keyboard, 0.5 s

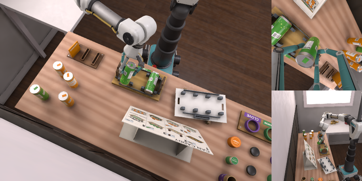R -2 852 411, -26 95 -18, -96 -23 16, 31, tips 0 -54 200, 5 3 196, -5 3 196. Base. Camera 991, 7 94 34, 100 -7 0

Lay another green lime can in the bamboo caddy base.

> f21 w5 k1 e2 l2 x15
